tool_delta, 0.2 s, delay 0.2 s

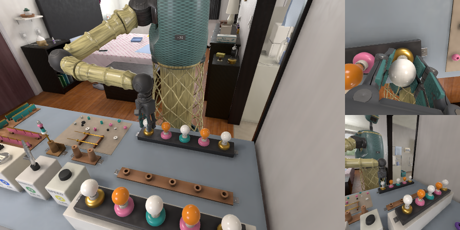R -128 573 671, 0 100 0, -79 0 62, 41. Camera 656, 0 61 79, 100 1 0

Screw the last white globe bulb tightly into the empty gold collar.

R499500500500500498513
